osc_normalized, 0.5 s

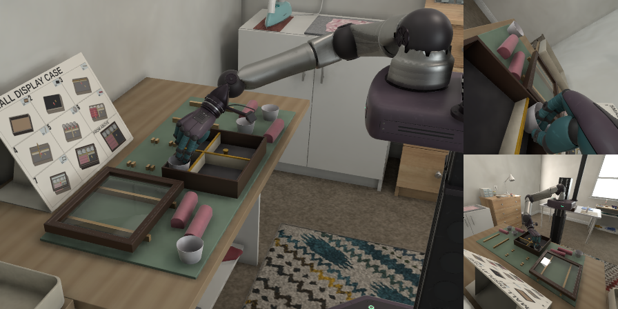R 613 71 866, 39 18 -90, 10 97 23, 1, tips 15 38 124, 24 54 125, 6 54 125, -10 42 56, -22 42 51. Base. Camera 55 1248 1599, 30 -82 -49, -94 -34 0

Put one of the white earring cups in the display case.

[-0.001, 0.002, -0.067, 0.002, 0.001, -0.004, 0.93, -0.006, -0.066, 0.021, 0.002, 0.033, 0.010, 0.004, 0.042, 0.014, 0.002, -0.006, 0.001, 0.000, 0.000, 0.000, 0.000, 0.000, 0.000]
